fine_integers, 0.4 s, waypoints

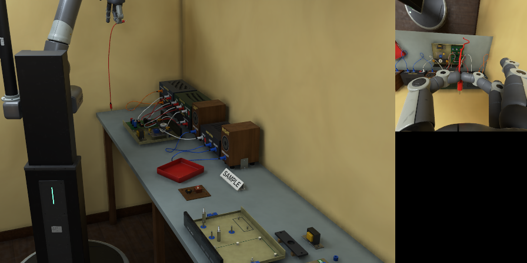R 594 -227 1424, 6 2 -100, 93 37 7, 0, tips 0 -12 158, 30 95 176, 0 9 160, -30 94 176. Base. Camera -2178 -606 1860, 93 -2 -36, -2 -100 0
59425,-22676,142370,17442,25653,859,0,0,-1219,15783,3034,9542,17633,0,860,16014,-3034,9439,17613,0,0,0

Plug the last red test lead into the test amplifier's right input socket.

47296,-29449,142370,18501,24974,804,0,0,-636,15380,3034,9511,17648,0,-267,15354,-3034,9496,17615,4,-1,1
